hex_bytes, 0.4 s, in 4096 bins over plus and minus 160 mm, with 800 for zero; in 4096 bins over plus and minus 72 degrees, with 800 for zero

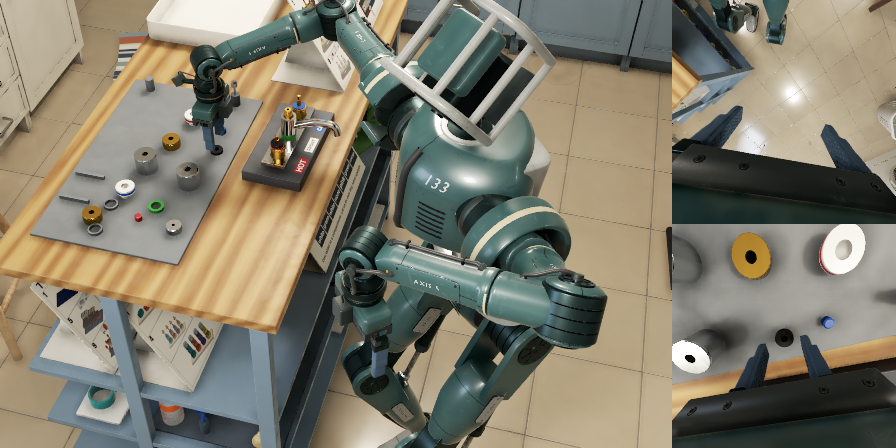R -278 1434 1700, 0 100 0, 30 0 96, 45. L 41 1228 952, 0 100 0, 41 0 -91, 110. Base. Camera 1485, 0 71 70, 100 0 0

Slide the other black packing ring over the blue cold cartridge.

7F481091680080080096E800800800800800800000800800800
